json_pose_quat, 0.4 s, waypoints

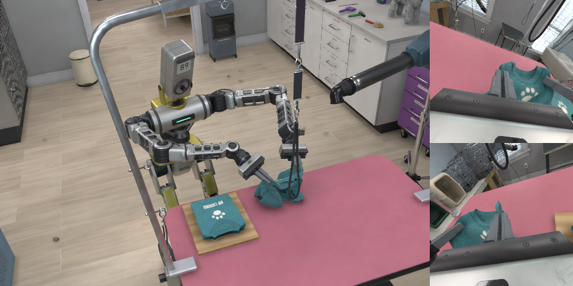R 647 139 1067, 89 31 -32, 24 -94 -25, 4. L 649 286 1064, 90 -32 -29, -27 -94 18, 4. Base. Camera 1774 -573 2189, -75 33 -57, 45 89 -8
{"right": {"position": [0.647, 0.139, 1.067], "rotation": [0.175, -0.812, -0.028, -0.557], "gripper": 0.004}, "left": {"position": [0.649, 0.286, 1.064], "rotation": [0.156, 0.800, -0.058, 0.577], "gripper": 0.004}, "base": [0.000, 0.000, 0.000]}

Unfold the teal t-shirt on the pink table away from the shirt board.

{"right": {"position": [0.603, 0.140, 1.117], "rotation": [0.235, -0.770, -0.023, -0.592], "gripper": 0.000}, "left": {"position": [0.609, 0.295, 1.104], "rotation": [0.223, 0.752, -0.070, 0.616], "gripper": 0.005}}
